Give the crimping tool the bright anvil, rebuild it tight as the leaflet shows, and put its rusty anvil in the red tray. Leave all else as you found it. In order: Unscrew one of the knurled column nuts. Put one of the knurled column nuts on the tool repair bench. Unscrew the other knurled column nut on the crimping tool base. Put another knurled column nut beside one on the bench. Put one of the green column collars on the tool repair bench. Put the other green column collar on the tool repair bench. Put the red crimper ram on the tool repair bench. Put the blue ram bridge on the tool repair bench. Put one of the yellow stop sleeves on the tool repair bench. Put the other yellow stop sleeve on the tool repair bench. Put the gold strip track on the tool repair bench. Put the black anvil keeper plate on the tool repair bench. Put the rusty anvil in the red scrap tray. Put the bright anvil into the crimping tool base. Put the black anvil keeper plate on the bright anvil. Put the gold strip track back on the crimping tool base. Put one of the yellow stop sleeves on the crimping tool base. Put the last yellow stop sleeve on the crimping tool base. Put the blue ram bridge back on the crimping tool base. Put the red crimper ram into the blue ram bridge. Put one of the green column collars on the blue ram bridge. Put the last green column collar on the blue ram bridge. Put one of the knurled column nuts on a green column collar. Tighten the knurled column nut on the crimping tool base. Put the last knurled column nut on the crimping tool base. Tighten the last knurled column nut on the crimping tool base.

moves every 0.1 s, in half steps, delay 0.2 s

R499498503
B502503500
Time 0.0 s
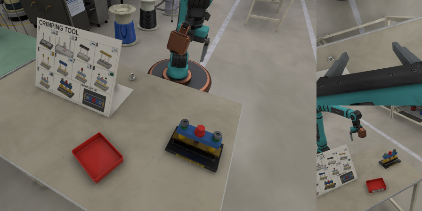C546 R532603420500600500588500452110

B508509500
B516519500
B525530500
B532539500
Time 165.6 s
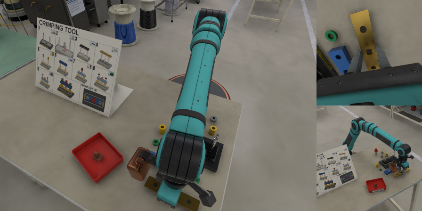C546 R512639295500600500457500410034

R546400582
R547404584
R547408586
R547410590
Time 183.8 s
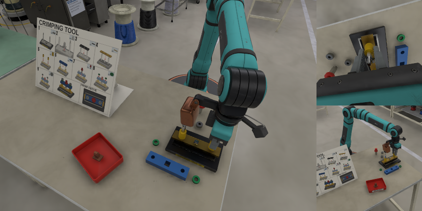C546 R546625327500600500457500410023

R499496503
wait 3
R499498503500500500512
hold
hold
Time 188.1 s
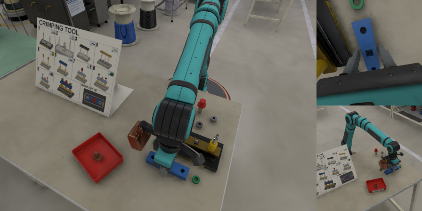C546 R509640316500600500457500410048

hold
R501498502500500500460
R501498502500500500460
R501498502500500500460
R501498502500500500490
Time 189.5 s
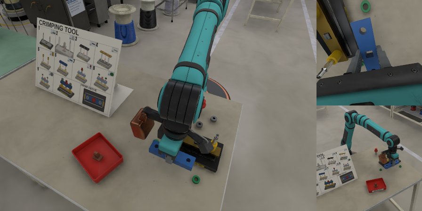C546 R513625319500600500457500410036

R578422558
R579444555
R564478547
R544504532
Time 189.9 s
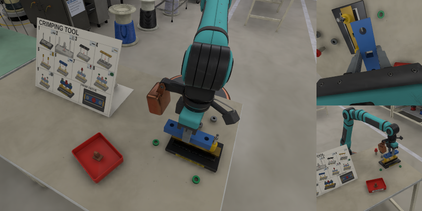C546 R524608327500600500457500410036

R522516518
hold
hold
hold
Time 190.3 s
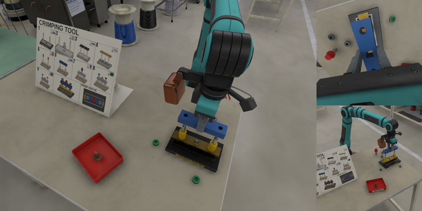C546 R534608333500600500457500410036

hold
R499506503
R499516503
R499532503
R499542503
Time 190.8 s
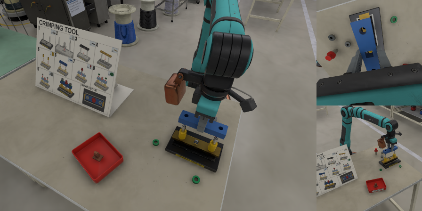C546 R534608333500600500457500410036

R499550503
R499550503
R499544503
R499532503
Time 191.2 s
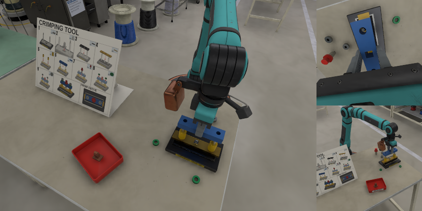C546 R534615333500600500457500410036

R499518503
hold
hold
R499498503500500500513
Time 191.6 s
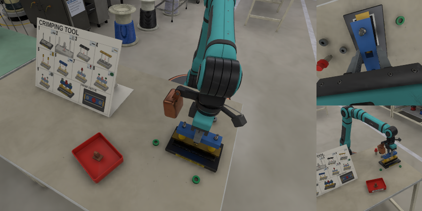C546 R534622333500600500457500410036

hold
hold
R501498502
hold
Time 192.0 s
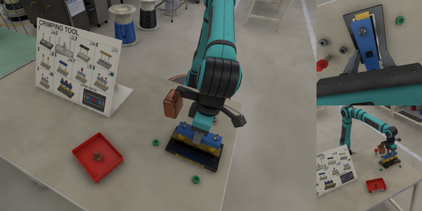C546 R534622333500600500457500410049

hold
R499474503
R501452506
R506440526
R512450554
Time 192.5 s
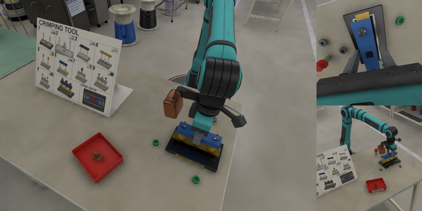C546 R534622333500600500457500410049

R522468589
R528482615500500500488
R533492630
R535502634
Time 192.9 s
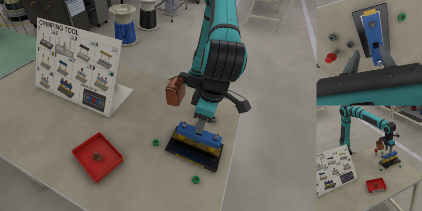C546 R536614340500600500457500410049

R533512630
R532520622
R526526601
R519528573
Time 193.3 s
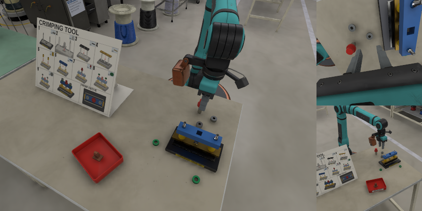C546 R541614362500600500457500410037

R510522540
R504510518
hold
hold
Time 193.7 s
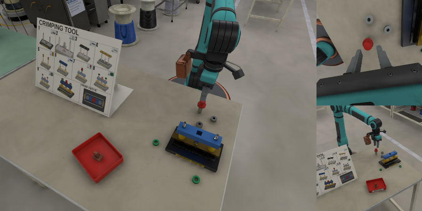C546 R545619376500600500457500410037

R501520502
R501542502
R501554502
R501546502
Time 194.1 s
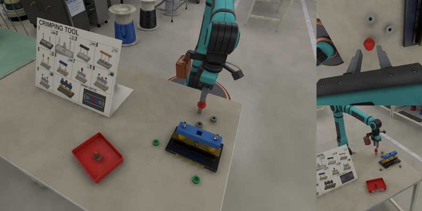C546 R545620376500600500457500410037

R501526502
hold
hold
hold
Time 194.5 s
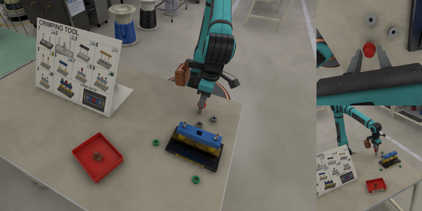C546 R545628376500600500457500410037

R499498503500500500464
hold
hold
hold
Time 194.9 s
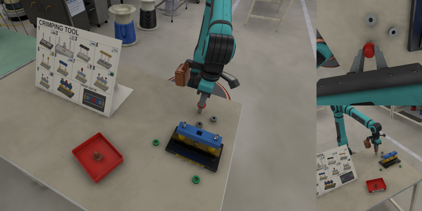C546 R545628376500600500457500410024

R500494500
R498476492
R495452480
R487424455
R481410432
R475408410
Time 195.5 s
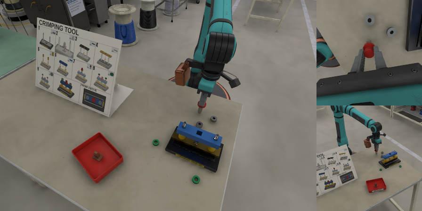C546 R545625375500600500457500410023

R473414397
R471420392
R469426388
R469438388
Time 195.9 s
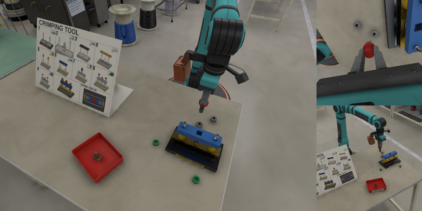C546 R541611361500600501457501410023

R470454390
R478482411
R483504437
R492512469
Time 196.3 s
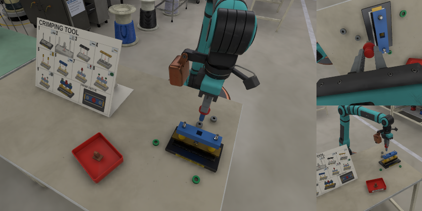C546 R536600342500600501457501410023

hold
hold
R499496503
hold
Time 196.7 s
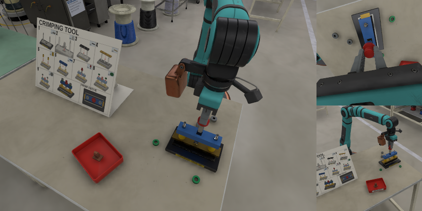C546 R534601333500600500457501410023

R498498501
R499512503
R499528503
R499534503
R499528503
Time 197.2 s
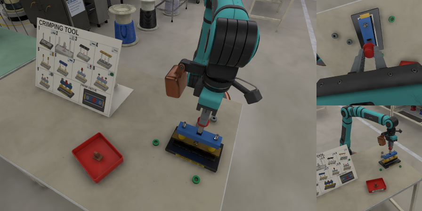C546 R534602333500600500457500410023

R499514503
hold
hold
R501496502
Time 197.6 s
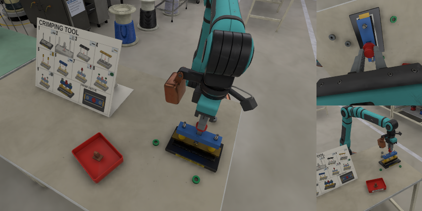C546 R534607333500600500457500410023

hold
R501500502
R499514503
R499532503
R499538503
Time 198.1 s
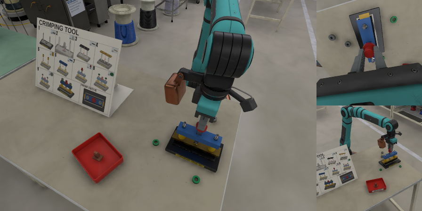C546 R534608333500600500457500410023

R499532503
R499516503
hold
hold
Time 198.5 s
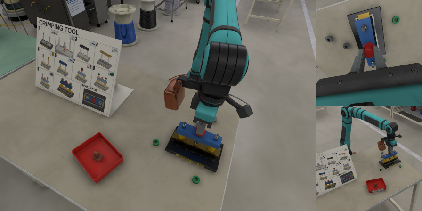C546 R534614333500600500457501410023

hold
R499498503498500501513
hold
hold
hold
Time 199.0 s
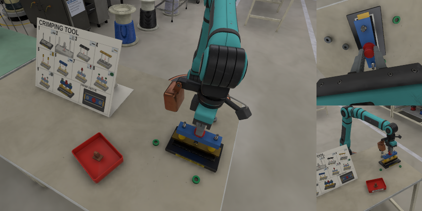C546 R534615333500600500457500410023

hold
hold
hold
hold
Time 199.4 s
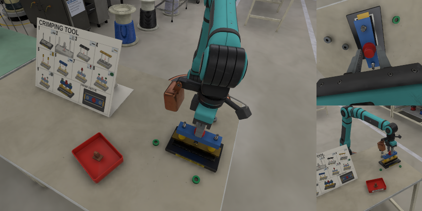C546 R534615333500600500457500410036

R501474502
R497454504
R478442506
R451450510
R418472514
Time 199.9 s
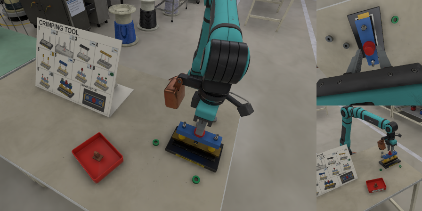C546 R534611333500600500457500410036

R395492517
R385520519
R388542520
R402570518
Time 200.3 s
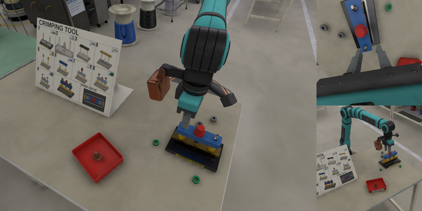C546 R520606335500600500457500410036

R418588514
R441602510
R460604508
R478590506
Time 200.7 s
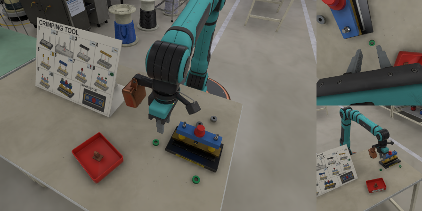C546 R504618337501600500457500410036

R491570504
R497540504
hold
hold
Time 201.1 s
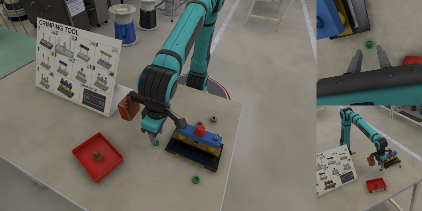C546 R500634338500600500457500410036

hold
R503516501
R503532501
R503542501
R500534500
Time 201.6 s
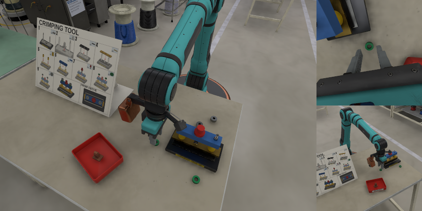C546 R500635338500600499457499410036

R501518502
hold
hold
hold
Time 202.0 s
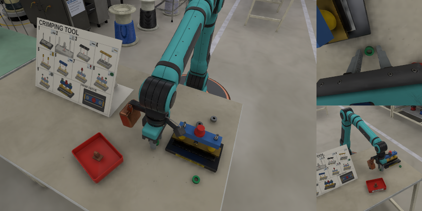C546 R500642338500600500457500410036

hold
R498498501500500500464
hold
hold
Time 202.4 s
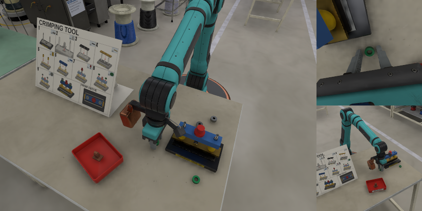C546 R500642338500600500457500410034

R501498502
R502484504
R504458503
R508422503
R516390501
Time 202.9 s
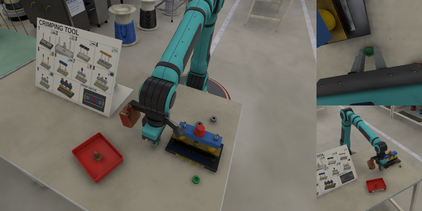C546 R500641338500600500457500410023

R529372501
R547366502
R568378503
R588398504
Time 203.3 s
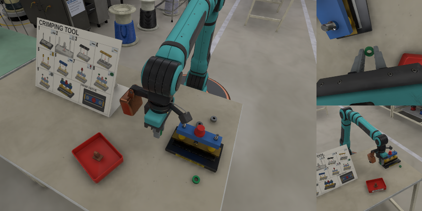C546 R503624338500600499457499410023

R593434504
R582472505
R555500505
R528508502
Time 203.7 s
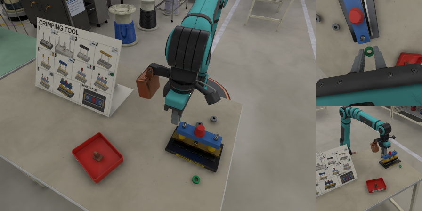C546 R517608339499600499457499410023

hold
hold
hold
R501508502
R501518502
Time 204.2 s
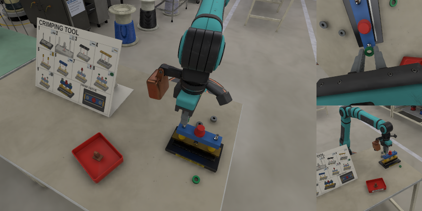C546 R522609339500600500457500410023

R501532502
R501538502
R499538503
R499530503
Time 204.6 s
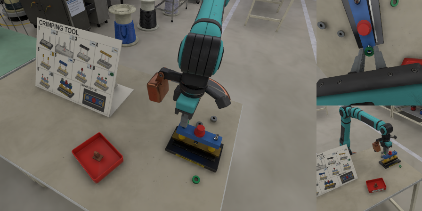C546 R522613338500600500457500410023

R500518504
hold
hold
hold
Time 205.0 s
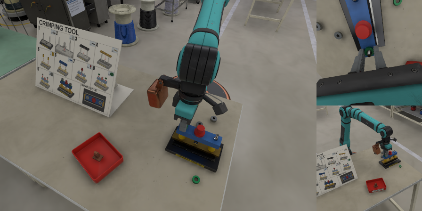C546 R522618339500600500457500410023

R501500502502500499512
hold
hold
hold
